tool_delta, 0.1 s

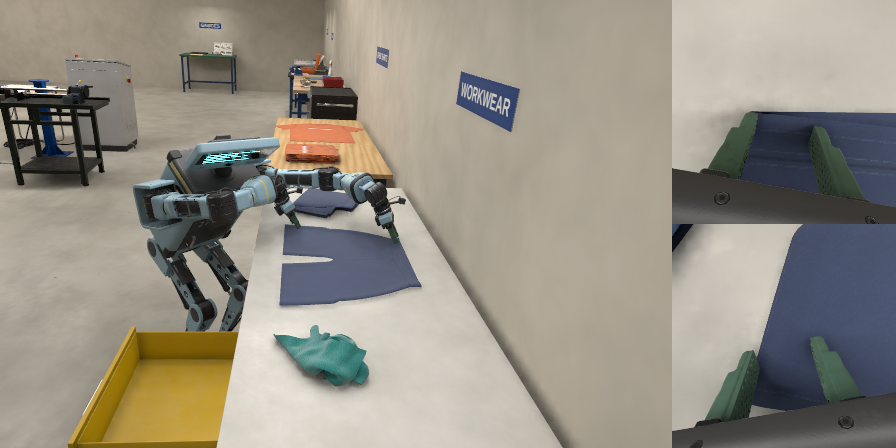R -132 787 1839, 43 88 21, 44 0 -90, 48. L 287 792 1751, 46 88 -5, -12 0 -99, 48. Base. Camera 1614, 2 39 92, 100 -5 0

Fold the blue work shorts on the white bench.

R497500504 L498500504 B500500500
